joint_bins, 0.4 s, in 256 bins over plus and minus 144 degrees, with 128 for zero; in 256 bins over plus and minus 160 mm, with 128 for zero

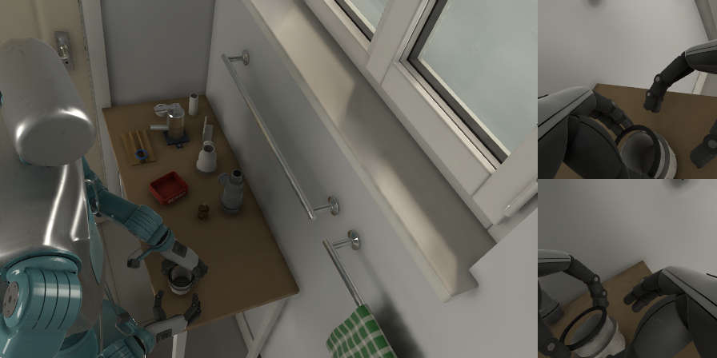R joints -27 28 -22 112 24 6 65, 319 -107 808, 36 88 -30, 93 -37 0, 74, tips 15 2 124, 21 91 125, 4 91 125. L joints 14 1 -56 115 -12 -86 30, 340 -57 827, 0 -1 -100, -91 42 0, 65, tips 15 -4 125, 21 -84 126, 4 -85 125. Torso joints 314. Base. Camera 184 -605 1949, 34 56 -76, 93 -31 19

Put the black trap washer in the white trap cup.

128 128 128 128 128 128 128 198 128 128 128 128 128 128 128 128 128 127 129 128 127 128 130 129 134 128 128 128 128 128 128 128 128 128 128 128 128 128
